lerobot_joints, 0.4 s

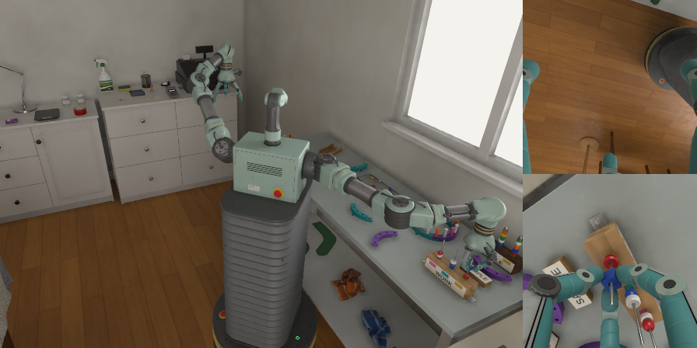R joints 92 130 -80 59 -140 123 -10, -114 -787 122, -1 -1 -100, 25 97 -1, 16, tips 0 -16 146, 14 8 147, -14 8 147. L joints 141 41 -128 60 -111 138 -132, 498 414 398, 0 0 -100, 0 -100 0, 142, tips 0 82 147, 71 -41 147, -71 -41 147. Torso joints 316. Base. Camera -1323 -428 1044, 82 29 -49, 34 -94 2
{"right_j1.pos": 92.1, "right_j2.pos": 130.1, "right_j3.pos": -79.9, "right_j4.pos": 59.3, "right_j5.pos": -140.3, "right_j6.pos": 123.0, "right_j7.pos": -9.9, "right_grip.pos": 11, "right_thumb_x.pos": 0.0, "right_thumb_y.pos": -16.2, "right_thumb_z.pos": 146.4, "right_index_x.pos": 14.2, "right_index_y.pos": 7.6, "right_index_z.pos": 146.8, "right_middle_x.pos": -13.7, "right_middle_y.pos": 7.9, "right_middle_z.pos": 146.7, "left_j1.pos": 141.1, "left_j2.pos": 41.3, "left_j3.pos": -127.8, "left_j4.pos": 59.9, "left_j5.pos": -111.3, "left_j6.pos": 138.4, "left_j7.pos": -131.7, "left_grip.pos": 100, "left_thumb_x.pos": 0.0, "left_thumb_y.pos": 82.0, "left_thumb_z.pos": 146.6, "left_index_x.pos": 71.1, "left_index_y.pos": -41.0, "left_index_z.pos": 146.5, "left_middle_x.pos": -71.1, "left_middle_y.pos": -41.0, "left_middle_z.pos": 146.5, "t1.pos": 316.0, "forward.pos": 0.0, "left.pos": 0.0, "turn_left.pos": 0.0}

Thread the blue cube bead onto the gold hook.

{"right_j1.pos": 95.4, "right_j2.pos": 130.7, "right_j3.pos": -84.8, "right_j4.pos": 60.0, "right_j5.pos": -138.1, "right_j6.pos": 118.2, "right_j7.pos": -6.9, "right_grip.pos": 1, "right_thumb_x.pos": 0.0, "right_thumb_y.pos": -13.1, "right_thumb_z.pos": 145.3, "right_index_x.pos": 10.7, "right_index_y.pos": 5.6, "right_index_z.pos": 145.4, "right_middle_x.pos": -9.7, "right_middle_y.pos": 4.9, "right_middle_z.pos": 144.7, "left_j1.pos": 140.9, "left_j2.pos": 41.5, "left_j3.pos": -127.6, "left_j4.pos": 60.3, "left_j5.pos": -111.3, "left_j6.pos": 138.2, "left_j7.pos": -131.3, "left_grip.pos": 100, "left_thumb_x.pos": 0.0, "left_thumb_y.pos": 82.0, "left_thumb_z.pos": 146.6, "left_index_x.pos": 71.1, "left_index_y.pos": -41.0, "left_index_z.pos": 146.5, "left_middle_x.pos": -71.1, "left_middle_y.pos": -41.0, "left_middle_z.pos": 146.5, "t1.pos": 317.7, "forward.pos": -0.1, "left.pos": 0.0, "turn_left.pos": 0.0}
